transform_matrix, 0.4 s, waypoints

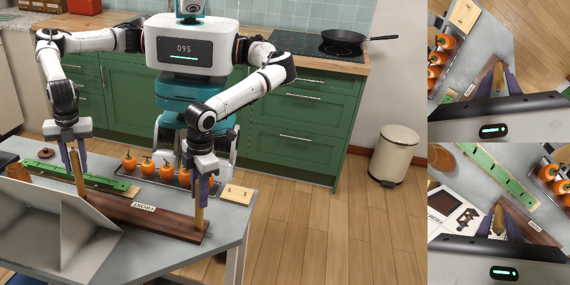R 547 -227 139, 0 0 -100, -43 90 0, 35. L 584 171 138, 0 0 -100, 76 65 0, 35. Base. Camera 1328 354 806, -83 -17 -53, -22 98 3
right matrix: -0.903 -0.429 0.002 0.547 -0.429 0.903 -0.003 -0.227 0.000 -0.004 -1.000 0.139; gripper: 0.035
left matrix: -0.651 0.759 -0.002 0.584 0.759 0.651 0.003 0.171 0.003 0.001 -1.000 0.138; gripper: 0.035
base: 0.000 0.000 0.000

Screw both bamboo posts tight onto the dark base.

right matrix: -0.289 -0.957 -0.002 0.548 -0.957 0.289 0.001 -0.227 0.000 0.002 -1.000 0.139
left matrix: -1.000 -0.001 -0.003 0.584 -0.001 1.000 0.001 0.171 0.003 0.001 -1.000 0.138
